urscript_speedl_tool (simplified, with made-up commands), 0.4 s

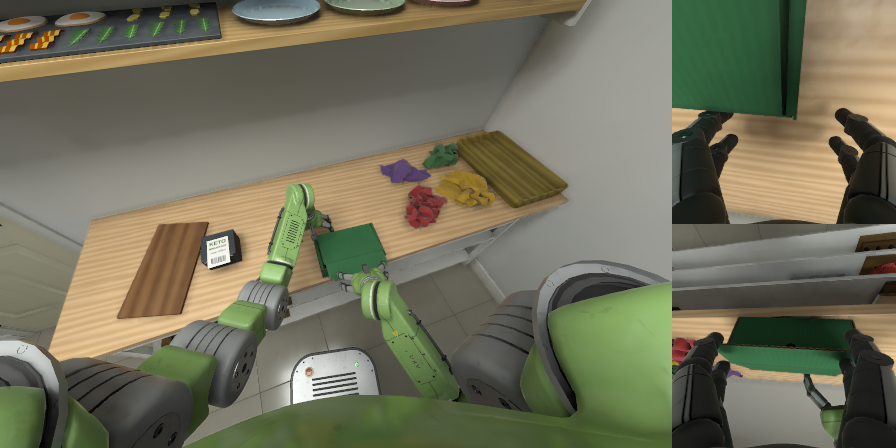R 86 691 276, -3 83 56, -97 11 -22, 126, tips 18 -74 147, 18 74 147, -18 74 147, -18 -74 147. L -84 749 475, 9 98 15, -96 13 -26, 110, tips 18 63 147, 18 -63 147, -18 -63 147, -18 63 147. Base. Camera 1665, 0 83 56, 100 0 0

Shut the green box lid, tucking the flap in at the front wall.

right: speedl(in_tool([0.006, 0.000, 0.005, 0.01, -0.02, 0.00]), a=5)
right: rq_move(0)
right: set_thumb([0.000, 0.000, 0.000])
right: set_index([0.000, 0.000, 0.000])
right: set_middle([0.000, 0.000, 0.000])
right: set_ring([0.000, 0.000, 0.000])
left: speedl(in_tool([0.000, 0.000, 0.000, 0.00, 0.00, 0.00]), a=5)
left: rq_move(32)
left: set_thumb([0.000, 0.000, 0.000])
left: set_index([0.000, 0.000, 0.000])
left: set_middle([0.000, 0.000, 0.000])
left: set_ring([0.000, 0.000, 0.000])
set_base([0.000, 0.000, 0.000])
